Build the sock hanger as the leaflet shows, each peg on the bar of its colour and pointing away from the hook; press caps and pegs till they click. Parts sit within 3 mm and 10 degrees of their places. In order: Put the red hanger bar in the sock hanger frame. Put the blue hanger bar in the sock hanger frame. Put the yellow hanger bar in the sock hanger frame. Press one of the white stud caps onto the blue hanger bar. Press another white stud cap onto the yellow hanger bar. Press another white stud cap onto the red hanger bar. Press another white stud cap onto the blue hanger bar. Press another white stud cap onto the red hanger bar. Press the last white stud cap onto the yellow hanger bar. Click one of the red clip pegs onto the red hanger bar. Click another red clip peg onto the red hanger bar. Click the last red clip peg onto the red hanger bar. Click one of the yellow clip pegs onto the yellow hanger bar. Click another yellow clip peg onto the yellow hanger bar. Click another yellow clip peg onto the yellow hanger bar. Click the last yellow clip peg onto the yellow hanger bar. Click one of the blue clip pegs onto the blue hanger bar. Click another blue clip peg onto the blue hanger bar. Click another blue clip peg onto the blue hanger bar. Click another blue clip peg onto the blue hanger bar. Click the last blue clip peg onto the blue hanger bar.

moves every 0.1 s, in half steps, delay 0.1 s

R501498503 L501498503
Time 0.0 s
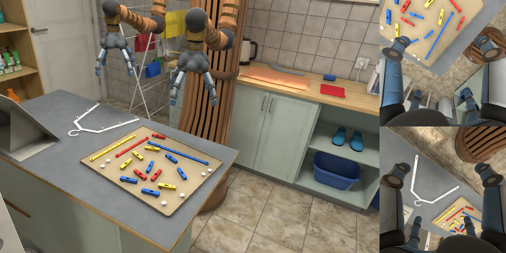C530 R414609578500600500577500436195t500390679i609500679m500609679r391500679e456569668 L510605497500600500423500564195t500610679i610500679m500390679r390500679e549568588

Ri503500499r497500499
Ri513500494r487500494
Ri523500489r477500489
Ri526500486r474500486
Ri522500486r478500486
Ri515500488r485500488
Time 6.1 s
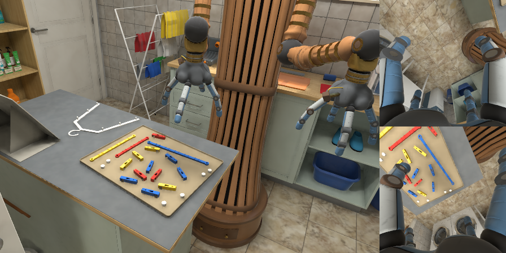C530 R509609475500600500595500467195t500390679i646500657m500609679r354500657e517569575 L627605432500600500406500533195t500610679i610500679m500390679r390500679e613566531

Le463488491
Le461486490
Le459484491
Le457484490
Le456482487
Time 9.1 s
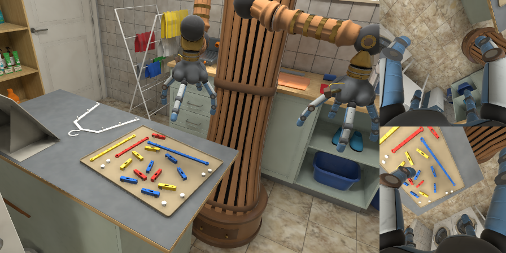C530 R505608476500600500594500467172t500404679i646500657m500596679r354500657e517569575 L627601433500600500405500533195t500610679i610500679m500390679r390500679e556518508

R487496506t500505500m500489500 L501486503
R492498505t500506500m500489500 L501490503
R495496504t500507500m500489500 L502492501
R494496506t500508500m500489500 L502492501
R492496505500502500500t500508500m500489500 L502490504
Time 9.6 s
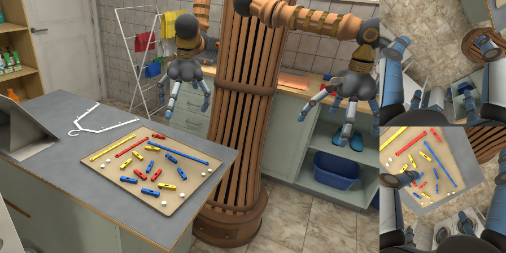C530 R501607477500600500594500467145t500414679i646500657m500579679r354500657e516570576 L626597432500600500405500533195t500610679i610500679m500390679r390500679e555517508

R492496505t500508500m500489500 L501490503
R492496505t500508500m500488500 L501490503
R492496505t500508500m500488500 L502490501
R492496505t500508500m500488500 L502492501
R492496505t500509500m500488500 L501492503
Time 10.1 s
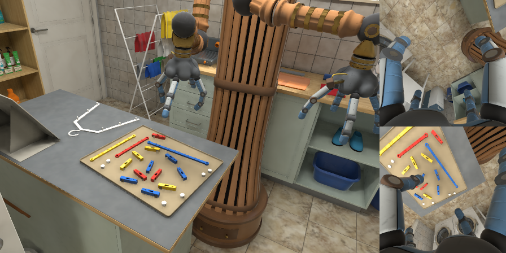C530 R499607478500600500594500466115t500427679i646500657m500562679r354500657e516570576 L626595432500600500405500533195t500610679i610500679m500390679r390500679e555516508

R494496506t500511500m500487500 L502492504
R493496507t500512500m500487497 L502490504
R491496506t500512499m500487491 L501490503
R492498505t500513500m500488488 L501490503
R493498503t500512499m500488487 L502490501
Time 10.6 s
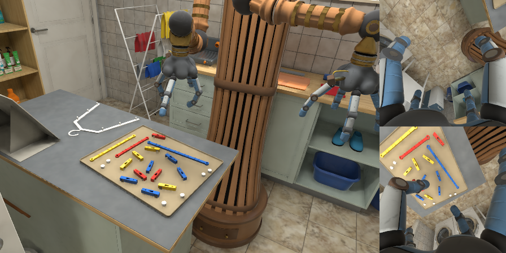C530 R497606479500600500594500466078t500444679i646500657m500541673r354500657e515570576 L626593433500600500405500533195t500610679i610500679m500390679r390500679e554515508

R492496505500502500500t500512495m500489491 L502492501
R493494503499502502500t500512489m500489495 L502492501e498490492
R494492499t500511488m500490499e480498494 L501490503
R494492499t500511489m500489500e467496496 L501490503
R489494503t500510494m500495500e465496499 L501490503
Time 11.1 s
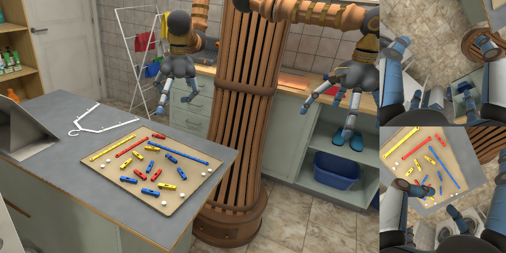C530 R494605479499600500594500465042t500464667i646500657m500525663r354500657e514570576 L626590433500600500405500533195t500610679i610500679m500390679r390500679e553513507

R490498508t500508497m500495500e467496503 L501490503
R493502512t500505500e468498506 L501490503
R491498511t500504500e465496504 L503488502
R486494508t500504500e460494501 L503484502
R483494508501502498500t500506500e457492501 L503484502
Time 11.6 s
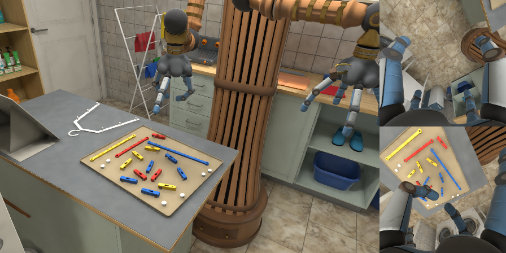C530 R491605481499600500594501465025t500474663i646500657m500519663r354500657e506569578 L626588433500600500405500533195t500610679i610500679m500390679r390500679e553512506

R483494508t500505500e458492502 L501484503
R483494508t500501499m500499499e461492502 L501484503
R483492508500502500500t500503497i498500502m500494496r502500502e464494501 L501482503
R485492509t500501499i501500500m500499499r499500500e468494501 L503482502
R485492509t500504499i498500502m500496498r502500502e469492500 L502484501
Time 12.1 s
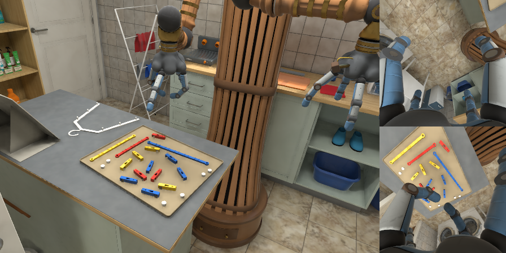C530 R486603482500600500593500463016t500480661i645500658m500516661r355500658e497568580 L626583433500600500405500533195t500610679i610500679m500390679r390500679e552511506

R484494507t500505498i493500506m500494496r507500506e471492501 L502484501
R484494507t500506496m500491494e471492501 L503484502
R483494508t500499502i503500498m500504503r497500498e471492501 L503484502
R483494508500502500500e474492500 L503484502
R485494509e476492501 L502482504
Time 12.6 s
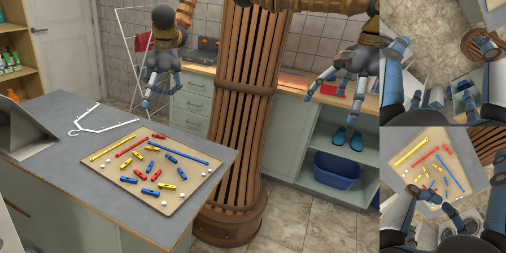C530 R481602484500600500593500463008t500484661i642500661m500512659r358500661e491566582 L626579432500600500405500533195t500610679i610500679m500390679r390500679e552509505

R485494509e476492501 L503482502
R480492509e471492501 L502480501
R448480519500504500500m500501500e443482509 L502458501e491464485
R413468530500506500500e416470521 L502430501e487448480
R394462538500506500500e409464525 L501426503e493458481
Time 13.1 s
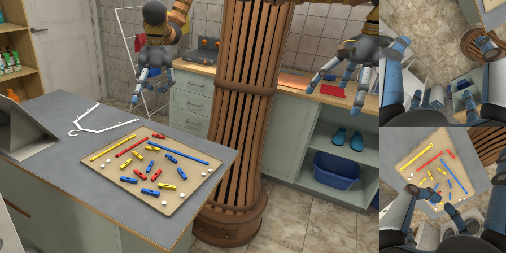C530 R471599487499600500592500461016t500482663i646500658m500518663r354500658e483565585 L626570432500600500406500533195t500610679i610500679m500390679r390500679e550504504

R400462536501504498500e404458525 L501440503e497472486
R420464530501504498500e408452523 L503462502
R441468522e422454519 L506482501
R465474514500502500500e443464512 L506496501
R483480508e462474504
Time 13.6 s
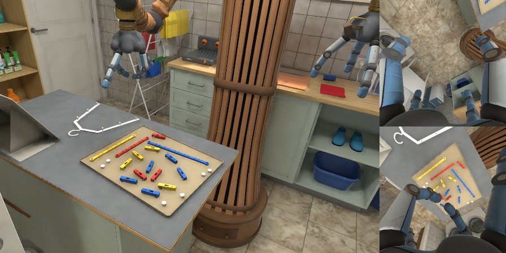C530 R448590495500600500591500458016t500482663i646500658m500518663r354500658e460554593 L626559433500600500405500533195t500610679i610500679m500390679r390500679e549497501

R492488505e473480502 L504500500
R498494503e477484500
Re483488497
hold
hold
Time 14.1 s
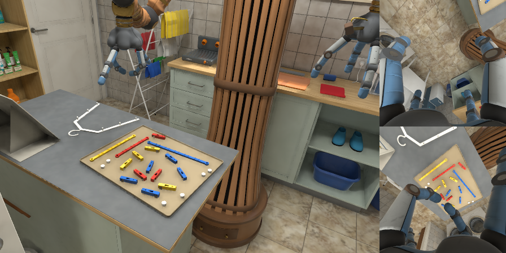C530 R446588496500600500590500457016t500482663i646500658m500518663r354500658e454549595 L626559433500600500405500533195t500610679i610500679m500390679r390500679e549497501

hold
hold
hold
hold
R508496503 L507498504
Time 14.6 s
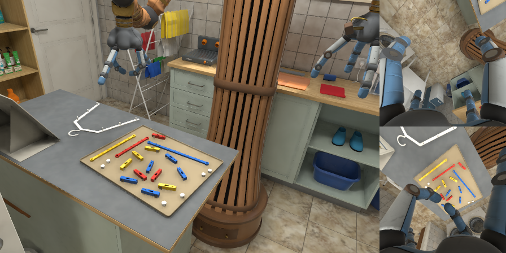C530 R446588496500600500590500457016t500482663i646500658m500518663r354500658e454549595 L626559433500600500405500533195t500610679i610500679m500390679r390500679e549497501

hold
R505496503
L504500500
hold
hold
R503502502 L503502502
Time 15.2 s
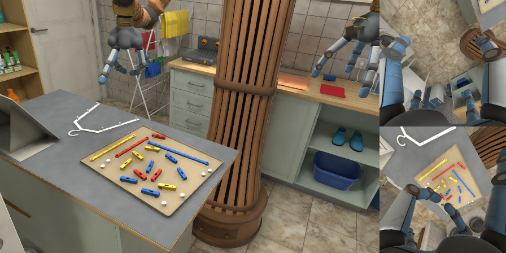C530 R447588496500600500590500457016t500482663i646500658m500518663r354500658e454549595 L627559433500600500405500533195t500610679i610500679m500390679r390500679e549497501

R503508502e497506493 L503508502e501510498
R503516502e495516492 L503516502e501518498
R503522502e495524492 L503524502e501526498
R502528501e495530492 L503532502e501532498
R503538502e497536493 L503540502e501540498
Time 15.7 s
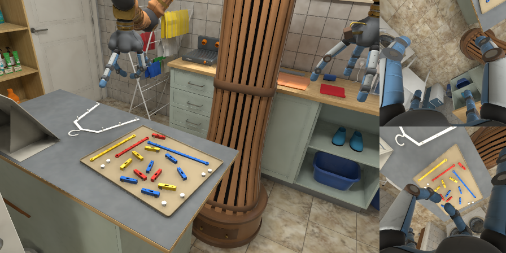C530 R447591496500600500590500457016t500482663i646500658m500518663r354500658e454553595 L627563433500600500405500533195t500610679i610500679m500390679r390500679e549500501

R503544502e499540494 L503544502e503544499
R503550502e500542496 L503550502e503548499
R503546502e499542494 L503548502e503546499
R503542502e499540494 L503544502e501544498
R504540500e497538493 L503542502e501542498
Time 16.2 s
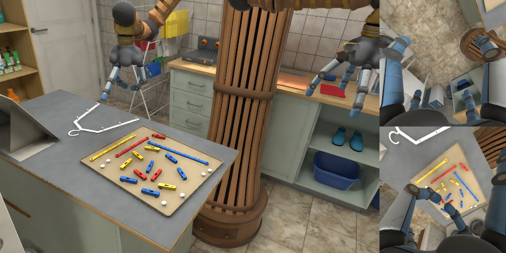C530 R447604496500600500590500457016t500482663i646500658m500518663r354500658e454565595 L627575433500600500405500533195t500610679i610500679m500390679r390500679e549513501

R503540502e497538493 L503542502e501542498
R503538502e497538493 L503540502e501542498
R503540502e499538494 L503540502e501542498
R503538502e497538493 L503540502e501540498
R503538502e497540493 L503542502e501542498
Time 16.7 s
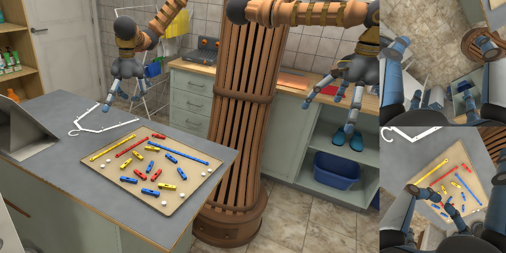C530 R447616496500600500590500457016t500482663i646500658m500518663r354500658e454576595 L627587433500600500405500533195t500610679i610500679m500390679r390500679e549524501

R502538501e497540493 L503540502e501542498
R502540501e497540493 L503540502e501542498
R503538502e497538493 L503540502e501542498
R503540502e499538494 L503542502e501542498
R503540502e499538494 L503540502e501540498
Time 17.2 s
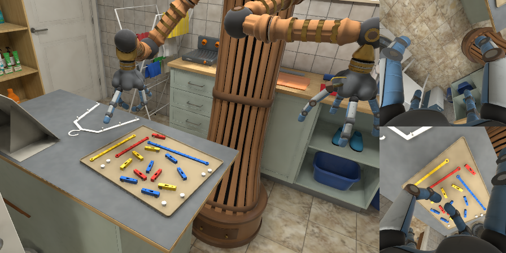C530 R447627496500600500590500457016t500482663i646500658m500518663r354500658e454588595 L627599433500600500405500533195t500610679i610500679m500390679r390500679e549536501

R503538502e497538493 L503538502e501540498
R503538502e497538493 L503540502e501542498
R502536501e497538493 L504538500e501540498
R502538501e497538493 L503540499e501540498
R503540502e497538493 L502540501e501542498
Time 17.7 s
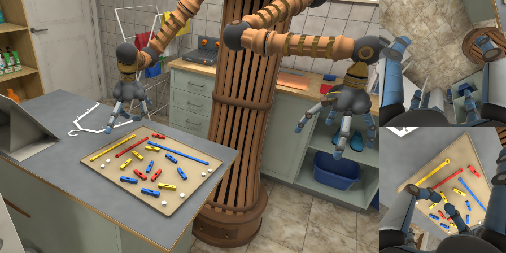C530 R447639496500600500590500457016t500482663i646500658m500518663r354500658e454599595 L627610433500600500405500533195t500610679i610500679m500390679r390500679e549547501

R503540502e499540494 L503540502e501542498
R503538502e497538493 L503540502e501540498
R503538502e497538493 L503542502e501542498
R502540501e497540493 L503542502e501542498
R502540501e499540494 L503542502e501544498
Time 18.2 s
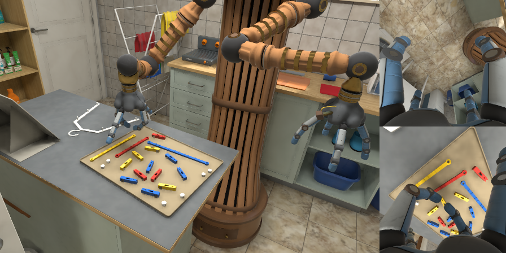C530 R447650496500600500590500457016t500482663i646500658m500518663r354500658e454610595 L627621433500600500405500533195t500610679i610500679m500390679r390500679e549558501

R503538502e497538493 L502538501e501542498
R503536502e497538493 L502538501e501540498
R502536501e497538493 L503538502e501540498
R502534501e497538493 L503534502e501538498
R503528502e494536491 L503528502e499534497
